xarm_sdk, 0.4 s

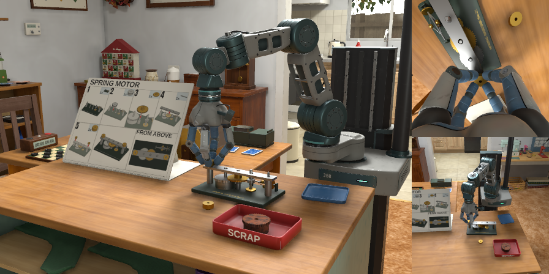R 563 -226 83, 0 0 -100, 28 -96 0, 19, tips 0 -19 157, 19 0 156, 0 19 157, -19 0 157. Base. Camera 1602 384 423, -84 -50 -23, -51 86 -1
arm.set_servo_cartesian([562.6, -226.5, 82.9, -180.0, 0.0, 16.2])
arm.set_gripper_position(102)
arm.move_thumb(0.0, -18.9, 156.7)
arm.move_index(19.3, 0.0, 156.4)
arm.move_middle(0.0, 19.4, 156.8)
arm.move_ring(-19.1, 0.0, 156.5)
base.move(0.0, 0.0, 0.0)

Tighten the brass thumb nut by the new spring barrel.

arm.set_servo_cartesian([562.6, -226.5, 83.8, -179.9, 0.1, -36.4])
arm.set_gripper_position(25)
arm.move_thumb(0.0, 5.3, 142.5)
arm.move_index(-13.4, 0.0, 134.6)
arm.move_middle(0.0, -15.2, 133.4)
arm.move_ring(14.0, 0.0, 134.5)
